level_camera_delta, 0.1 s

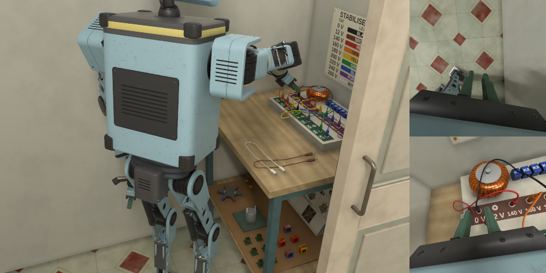R 430 773 1721, 65 73 22, 33 -1 -94, 30. L -373 1208 1391, -26 97 -4, -3 4 100, 20. Base. Camera 1682, -1 52 86, 100 2 0

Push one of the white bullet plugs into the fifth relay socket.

R487472488499497503500 L500500499500500500500 B500500500
